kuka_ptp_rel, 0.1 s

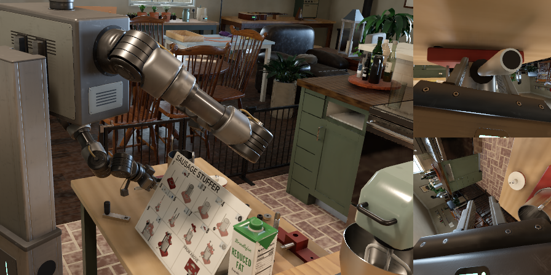R joints 43 41 -72 127 1 -84 -15, 545 -190 319, 82 0 -58, -58 0 -82, 29. L joints 33 5 -115 77 53 -59 42, 443 -28 52, 78 -19 -60, 37 91 19, 55. Torso joints 928. Base. Camera -721 -1045 852, 77 53 -36, 59 -80 7

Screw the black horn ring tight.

R: PTP_REL {A1 -0.14, A2 0.04, A3 0.12, A4 -0.14, A5 0.10, A6 0.23, A7 -0.15}
L: PTP_REL {A1 -0.62, A2 3.07, A3 3.30, A4 0.17, A5 -6.67, A6 9.82, A7 12.23}
